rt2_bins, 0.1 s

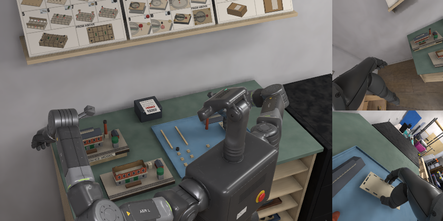R 398 -580 43, 0 0 -100, -36 -93 0, 43, tips 15 19 124, 23 76 125, 6 78 126, -10 42 57, -22 42 51. L 381 394 501, 0 0 -100, -100 0 0, 96, tips 15 12 123, 21 -106 124, 4 -106 125, -13 -107 122, -28 -104 102. Base. Camera -587 888 1454, 56 -57 -60, -71 -71 1

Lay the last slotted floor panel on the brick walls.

0 128 128 130 128 128 128 180 128 128 128 128 128 128 128 128 128 128 128 128 128 128 128 128 128 128 128 128 128 0 128 128 128 128 128 128 128 128 128 128 128 128 128 128 128 128 128 128
